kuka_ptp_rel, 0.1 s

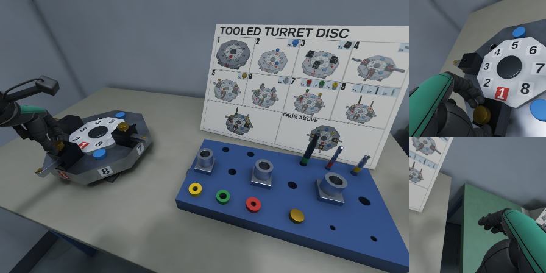R joints 116 87 -56 118 84 -112 48, 373 -401 306, 0 1 -100, 90 -43 0, 96, tips 15 -12 123, 21 106 124, 4 106 125, -13 107 122, -28 104 102. L joints 96 118 -78 131 66 -78 60, 351 506 98, -1 0 -100, -71 -70 1, 34, tips 15 -22 124, 23 -71 126, 6 -71 125, -10 -40 66, -21 -39 60. Torso joints 219. Base. Head 17 32. Camera 153 26 384, 72 25 -65, 29 -96 -5

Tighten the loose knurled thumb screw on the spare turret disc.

L: GRIP(32.0)
L: SET_thumb({thumb_x -0.1, thumb_y -2.2, thumb_z -0.1})
L: SET_index({index_x 0.0, index_y 3.0, index_z 0.0})
L: SET_middle({middle_x 0.0, middle_y 2.5, middle_z 0.0})
